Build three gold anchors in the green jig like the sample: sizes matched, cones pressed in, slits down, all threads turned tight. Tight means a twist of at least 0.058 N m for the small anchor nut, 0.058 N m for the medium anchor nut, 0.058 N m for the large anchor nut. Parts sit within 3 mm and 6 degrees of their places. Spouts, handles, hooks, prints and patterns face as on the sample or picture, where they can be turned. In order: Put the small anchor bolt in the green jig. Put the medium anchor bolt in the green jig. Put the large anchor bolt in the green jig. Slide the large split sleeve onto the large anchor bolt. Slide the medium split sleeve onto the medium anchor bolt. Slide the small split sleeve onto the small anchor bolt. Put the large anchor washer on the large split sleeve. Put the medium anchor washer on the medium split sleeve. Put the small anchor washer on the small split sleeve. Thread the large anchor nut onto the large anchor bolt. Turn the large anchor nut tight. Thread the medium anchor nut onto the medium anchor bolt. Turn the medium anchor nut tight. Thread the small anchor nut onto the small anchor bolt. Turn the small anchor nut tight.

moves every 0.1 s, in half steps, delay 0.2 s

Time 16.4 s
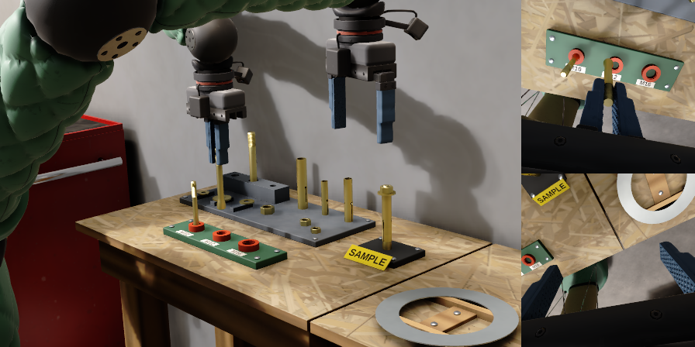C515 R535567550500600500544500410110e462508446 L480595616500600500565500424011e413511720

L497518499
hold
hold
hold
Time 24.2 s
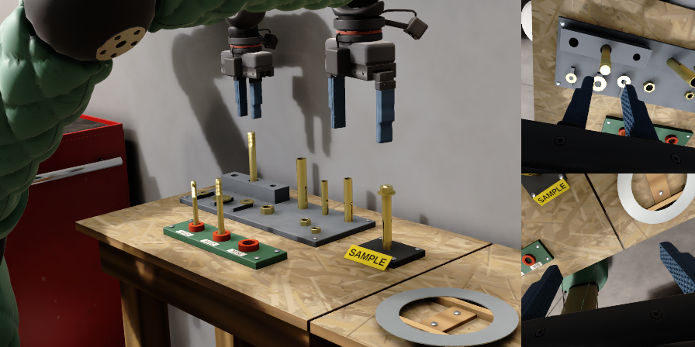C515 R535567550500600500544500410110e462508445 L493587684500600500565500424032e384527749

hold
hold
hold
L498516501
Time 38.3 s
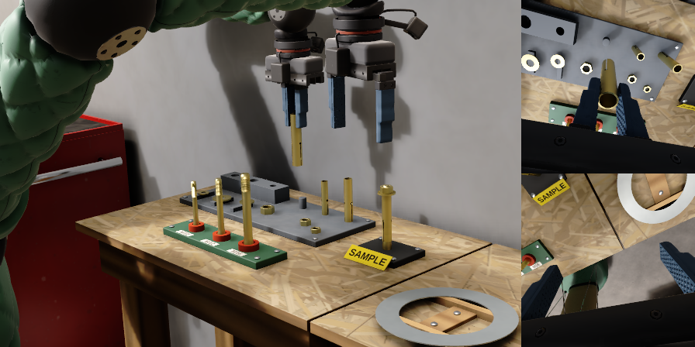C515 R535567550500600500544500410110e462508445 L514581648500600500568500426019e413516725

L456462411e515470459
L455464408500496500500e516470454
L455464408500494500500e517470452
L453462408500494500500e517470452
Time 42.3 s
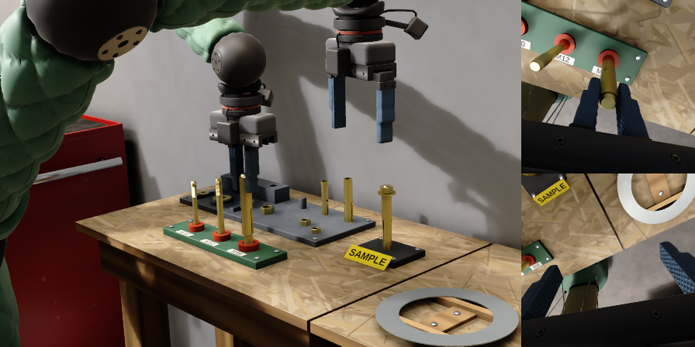C515 R535567550500600500544500410110e462508446 L492601600500600500575500434019e426508701

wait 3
L498498501500500500513
hold
hold
L496496501
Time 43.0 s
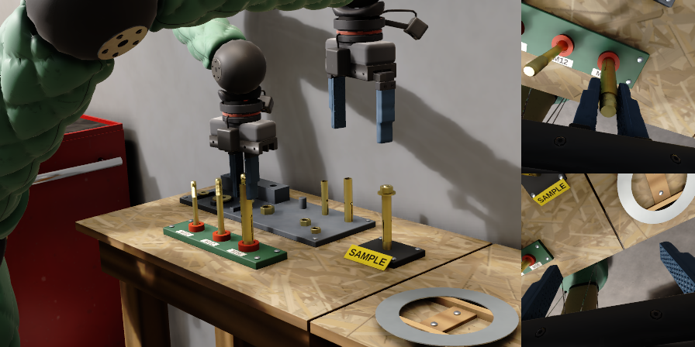C515 R535567550500600500544500410110e462508446 L492603600500600500575500434019e427508701

hold
hold
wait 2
L496478501
L496456501
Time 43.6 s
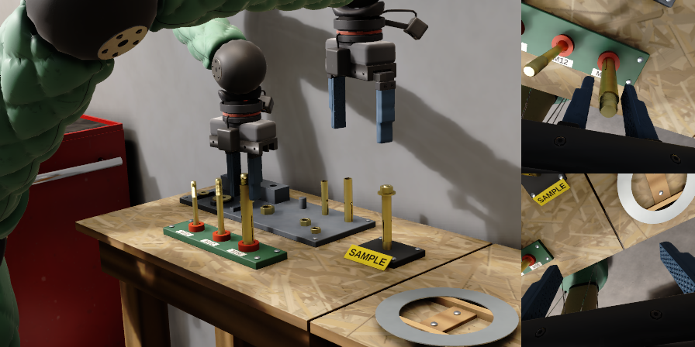C515 R535567550500600500544500410110e462508446 L492603600500600500575500434032e427508701

L498428501
L501410502499502498500e482480498
L512402511e482480498
L527408522500504500500e489492500
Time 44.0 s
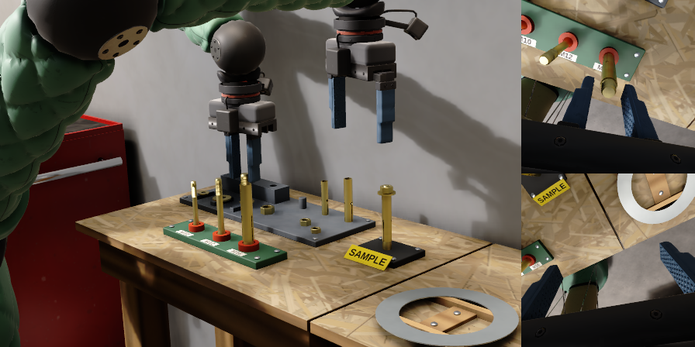C515 R535567550500600500544500410110e462508446 L492590600500600500575500434032e423504702

L550440540500506500500e506512506
L570468554500506500500e520528508
L580496561500506500500e531538510
L580510561500506500500e536542506
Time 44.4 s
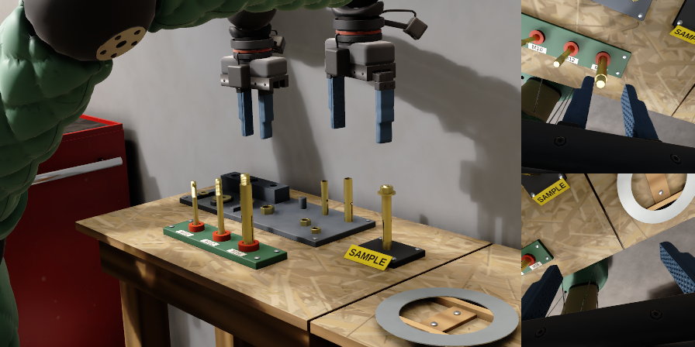C515 R535567550500600500544500410110e462508446 L502577607500600500573500431032e421504704

L581518563500506500500e540544505
L579516562502506499500e539544501
L577518558501506497500e540546499
L577524558501504497500e541548496
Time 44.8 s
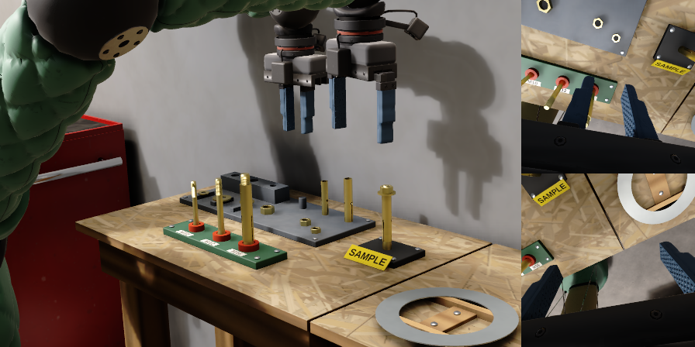C515 R535567550500600500544500410110e462508446 L519580620499600500569500428032e427512706

L572544553499504498500e544552498
L558560545500506500500e544554498
L538570531500506500500e540554499
L521568518501504497500e532548500
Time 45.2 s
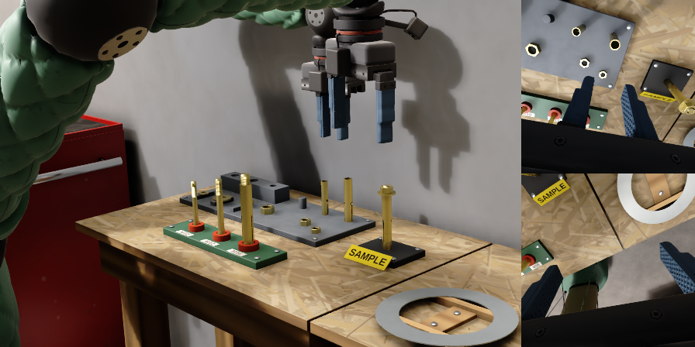C515 R535567550500600500544500410110e462508446 L534589631500600500567500426032e433520707

L506550506501502497500e523534498
L499532503
L496514501500502500500
L496504501
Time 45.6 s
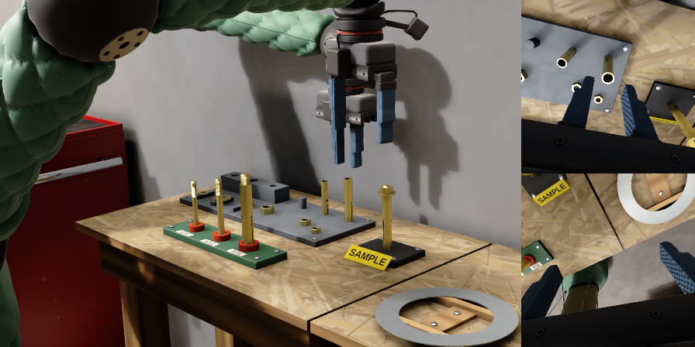C515 R535567550500600500544500410110e462508446 L538601633500600500565500424032e436526708

hold
hold
L498514501
L498530501
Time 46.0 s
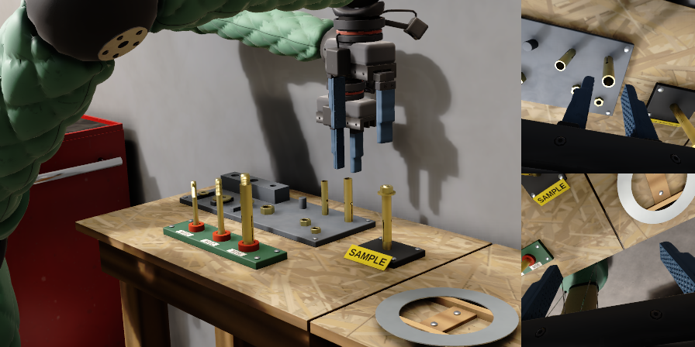C515 R535567550500600500544500410110e462508446 L537602633500600500565500424032e436527708

L498540501
L498534501
L496526501e515518495
L496518499
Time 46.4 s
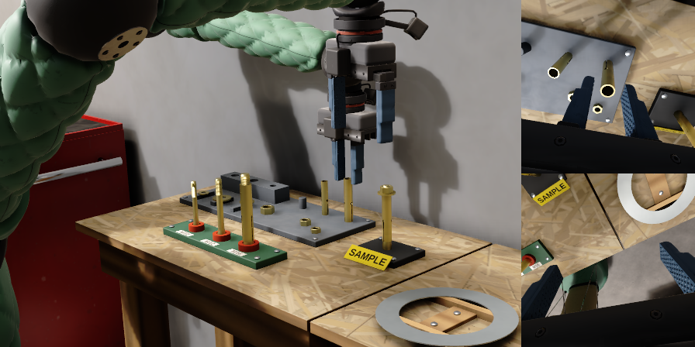C515 R535567550500600500544500410110e462508446 L538609633500600500565500424032e438530709

L496506499
hold
hold
L499496503500500500468
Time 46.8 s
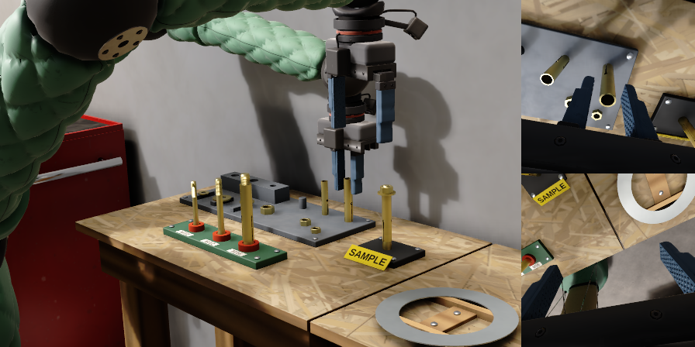C515 R535567550500600500544500410110e462508446 L538612633500600500565500424032e438531709

hold
hold
L496498499
hold
hold
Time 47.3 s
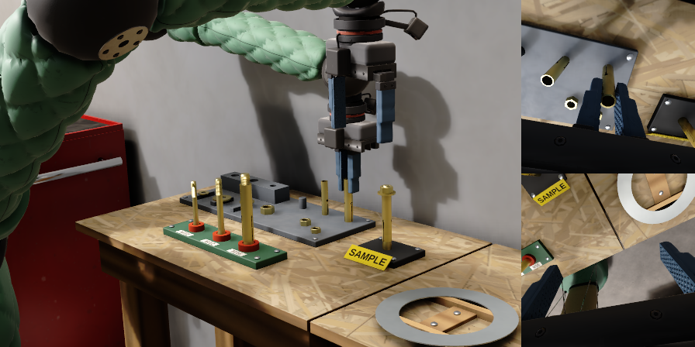C515 R535567550500600500544500410110e462508446 L538612633500600500565500424015e438531709

hold
L496478501
L496456501
L496426501e495480487
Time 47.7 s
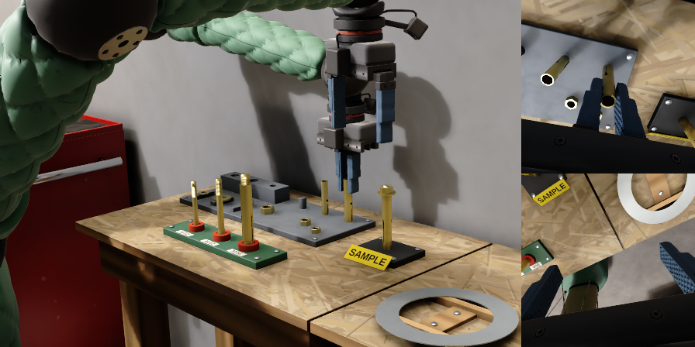C515 R535567550500600500544500410110e462508446 L538611633500600500565500424015e438531709

L494408500e492470484
L483396495e487466486
L470398492e482466491
L448412484e474464498
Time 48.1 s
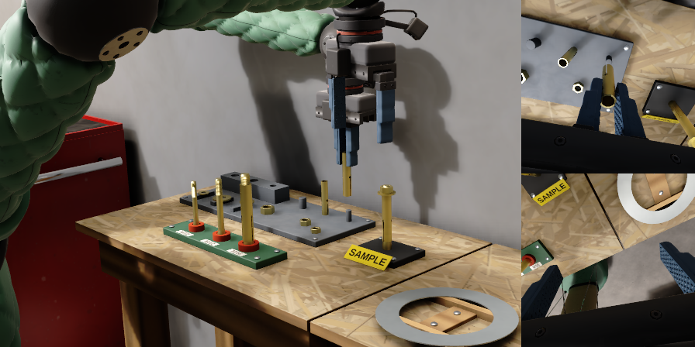C515 R535567550500600500544500410110e462508446 L536594633500600500565500424015e434523708

L427430479e468464507
L410452474e465470514
L405468471e465476516
L400480469e467478516
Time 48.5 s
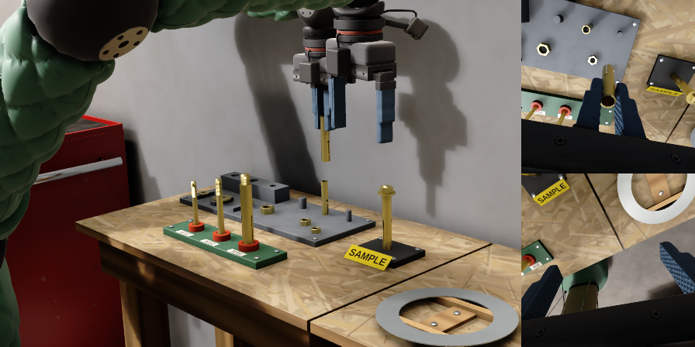C515 R535567550500600500544500410110e462508446 L523579628500600500565500424015e425514710

L398486468e467480516
L395488467e467480514
L398486468e468482511
L398486468e467480509
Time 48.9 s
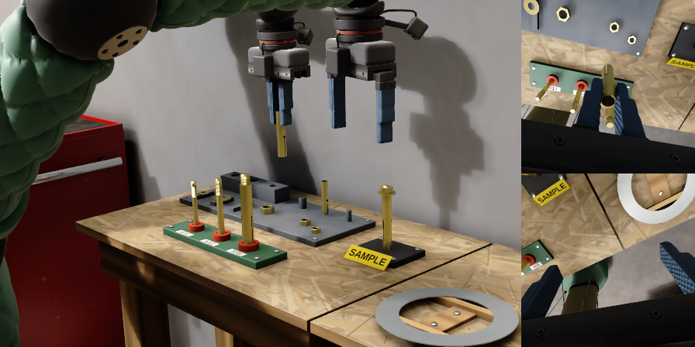C515 R535567550500600500544500410110e462508446 L503577622500600500565500424015e416508714

L401490471e471482508
L419504475
L438520481
L465530491
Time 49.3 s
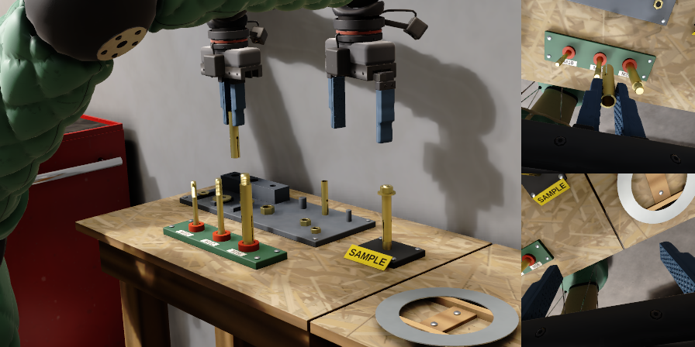C515 R535567550500600500544500410110e462508446 L484575616500600500565500424015e408503716

L487528498
L496516501
hold
hold
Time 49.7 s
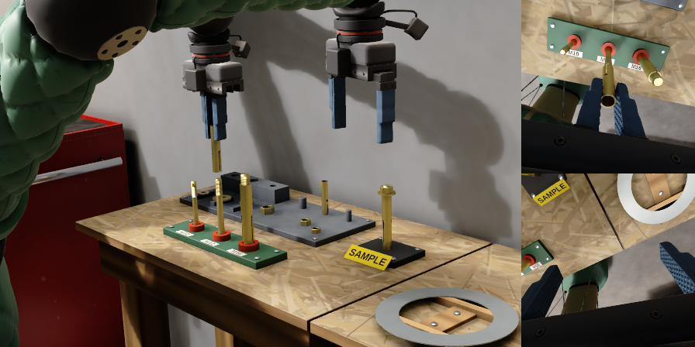C515 R535567550500600500544500410110e462508446 L480581614500600500565500424015e409504717

hold
L498504501
L501510502
L498516501
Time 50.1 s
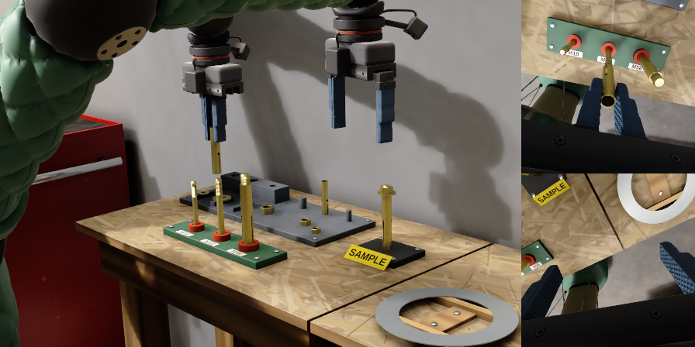C515 R535567550500600500544500410110e462508446 L479581614500600500565500424015e409504717

L498520501499500498500e512508498
L496538501e518512498
L496554501e527522499
L496568501e534530499
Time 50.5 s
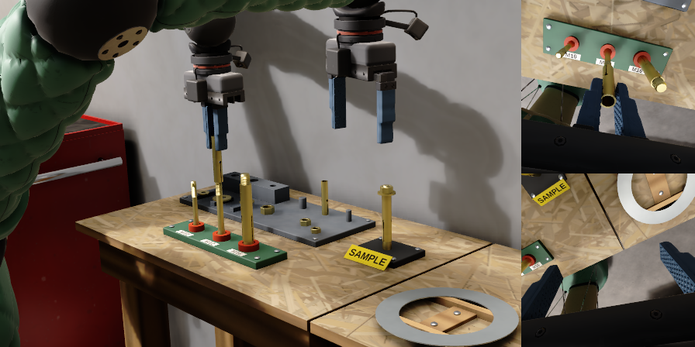C515 R535567550500600500544500410110e462508446 L480587614500600500565500424015e410505717

L498570501e534530499
L498562501e531528498
L496550501e528524496
L496534501
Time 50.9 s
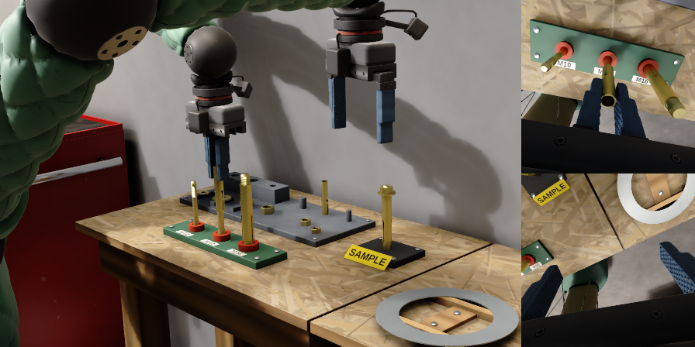C515 R535567550500600500544500410110e462508446 L480601614500600500565500424015e415510717

L498522501
L497510499
hold
L496496501
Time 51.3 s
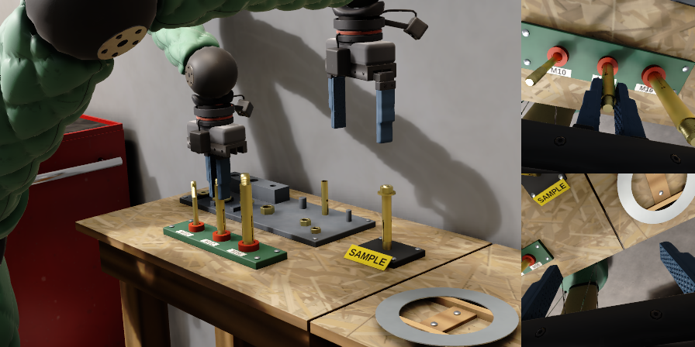C515 R535567550500600500544500410110e462508446 L480607614500600500565500424015e417512717

hold
L496496501500500500513
L498498501
L498498501
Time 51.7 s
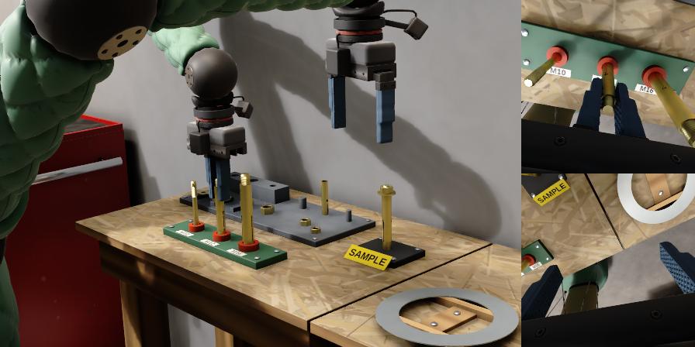C515 R535567550500600500544500410110e462508446 L480607614500600500565500424015e417512717

hold
hold
hold
hold
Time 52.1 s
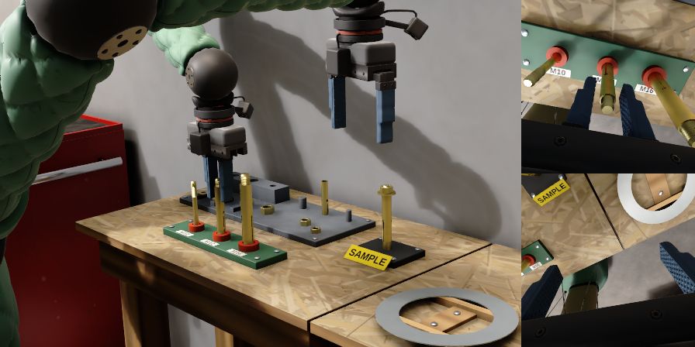C515 R535567550500600500544500410110e462508446 L480607614500600500565500424028e417512717

L496474501
L498448501
L498416501e480478496
L501400502e475474496
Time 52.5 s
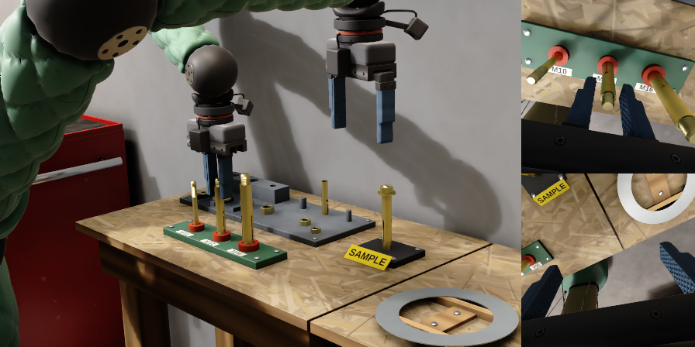C515 R535567550500600500544500410110e462508446 L480602614500600500565500424028e415511717

L512392511e478478497
L532404525e487490500
L559446541e508510504
L578490553e527530505
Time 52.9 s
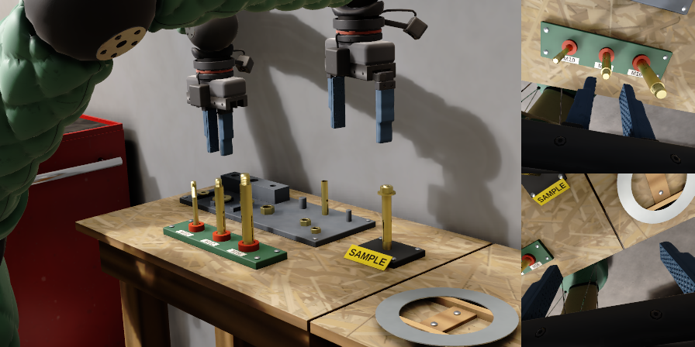C515 R535567550500600500544500410110e462508446 L483582616501600500565500424028e409505717

L588522558e540542505
L588538558e544546504
L585544557e546548503
L584546558e547548501
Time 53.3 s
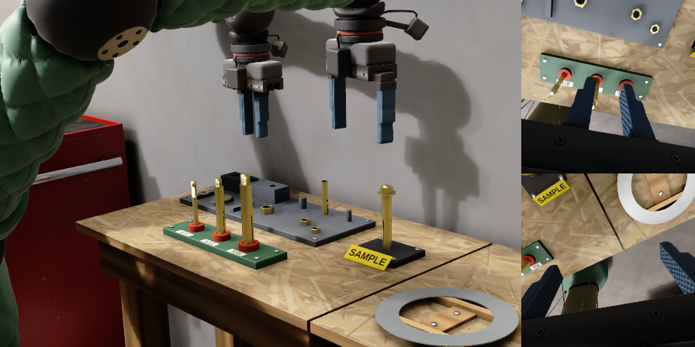C515 R535567550500600500544500410110e462508446 L501584628500600500565500424028e414512719

L584546558e548550498
L583548556e549552496
L574552548e547552494
L556554538e542548494
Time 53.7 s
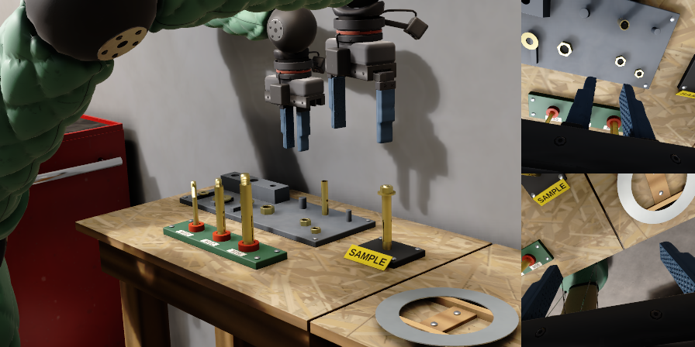C515 R535567550500600500544500410110e462508446 L519594640500600500565500424028e422520719

L531550523e533540497
L510534509e523528498
L498518501e518518496
hold
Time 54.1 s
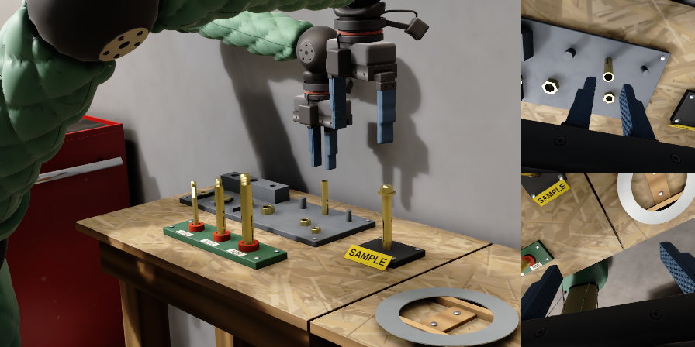C515 R535567550500600500544500410110e462508446 L527605645500600500565500424028e427527720

hold
hold
hold
hold
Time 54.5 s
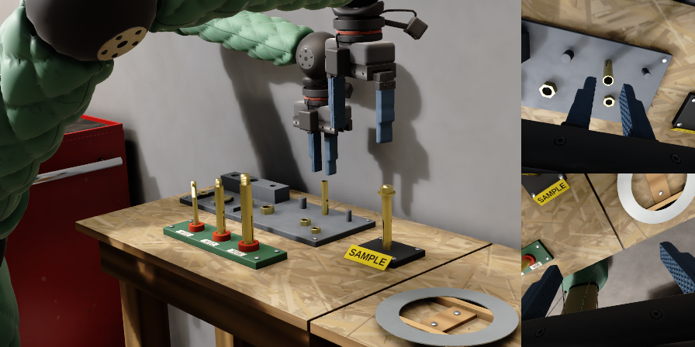C515 R535567550500600500544500410110e462508446 L527606645500600500565500424028e427527720

L496514501
L496530501
L499540503
L499536503
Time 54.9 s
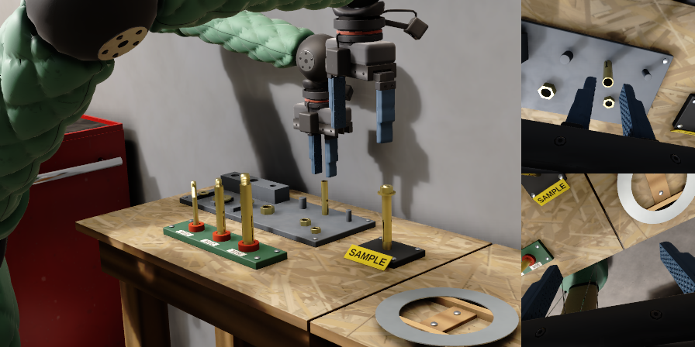C515 R535567550500600500544500410110e462508446 L527609645500600500565500424028e428529720

L498528501e517518494
L496516501
hold
L496500501
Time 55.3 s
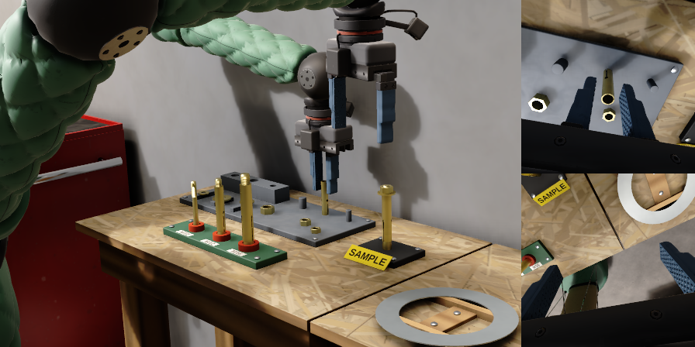C515 R535567550500600500544500410110e462508446 L528616645500600500565500424028e429531720

L498498501500500500472
hold
hold
hold
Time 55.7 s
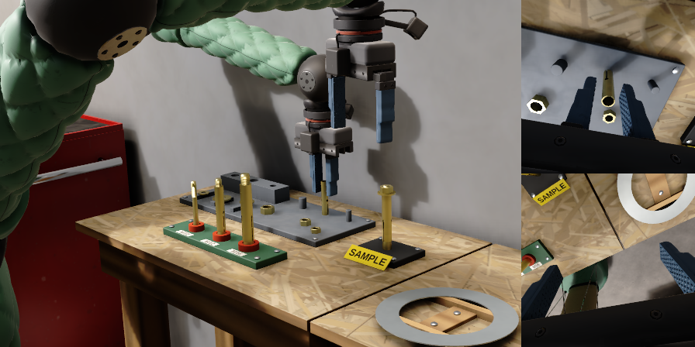C515 R535567550500600500544500410110e462508446 L528616645500600500565500424012e429531720

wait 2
L496478501
L496456501
L496426499500498500500e496480489
L493406498500496500500e491468486
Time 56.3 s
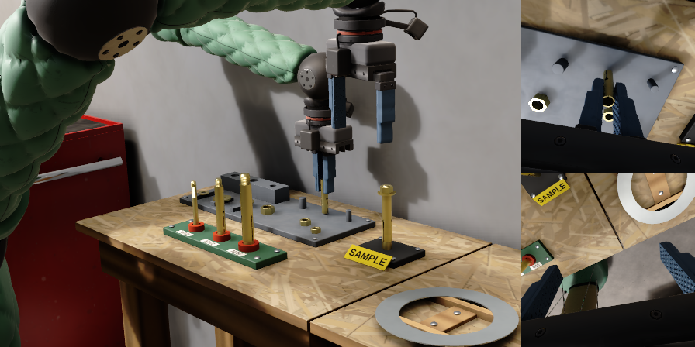C515 R535567550500600500544500410110e462508446 L528612645500600500565500424012e428530720

L482396498500494500500e483462489
L466400493500494500500e477462493
L442416486500496500500e468464500
L424436482500496500500e463468509
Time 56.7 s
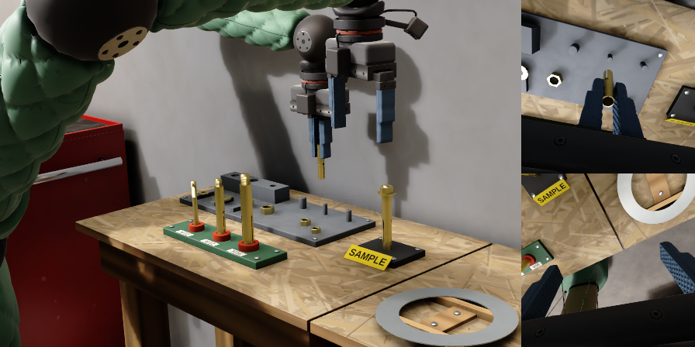C515 R535567550500600500544500410110e462508446 L524593644500600500567500426012e423521719

L409460476498494501500e460472514
L400478473498494501500e460478518
L397490472500494500500e462482518
L395494473500494500500e461482516
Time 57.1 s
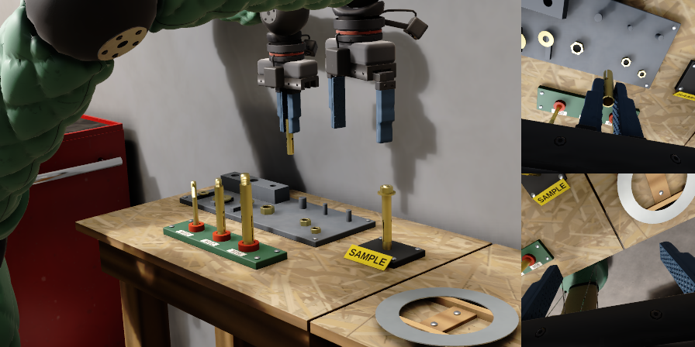C515 R535567550500600500544500410110e462508446 L507584639501600500570499429012e412513723

L397496472501494502500e465484514
L398496474499494503500e464484512
L395496473499494503500e462484511
L396498475e463486511
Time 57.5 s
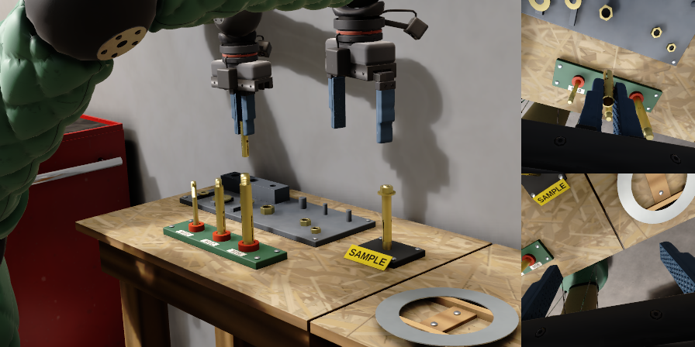C515 R535567550500600500544500410110e462508446 L486583633501600500573500432012e402508726

L416510478500496500500
L437524484500496500500
L466532493
L487530498
